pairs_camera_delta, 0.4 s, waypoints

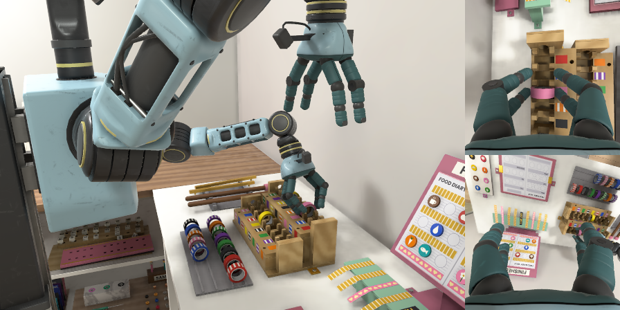R 146 -75 609, 3 95 30, -47 -26 85, 112, tips 19 -66 131, 19 66 131, -19 66 131, -19 -66 131. L 194 129 941, 28 94 -17, -95 24 -21, 31, tips 19 24 130, 19 -23 130, -19 -27 131, -19 27 131. Base. Camera 532, -3 -95 -30

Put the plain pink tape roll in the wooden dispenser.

R: position x=+0 y=+0 z=+0 rotation rx=+0.0 ry=+0.0 rz=-0.1 | L: position x=+0 y=+3 z=+1 grip=+13 thumb thumb_x=+0 thumb_y=+6 thumb_z=+1 index index_x=+0 index_y=-8 index_z=+1 middle middle_x=+0 middle_y=-3 middle_z=+0 ring ring_x=+0 ring_y=+3 ring_z=+0
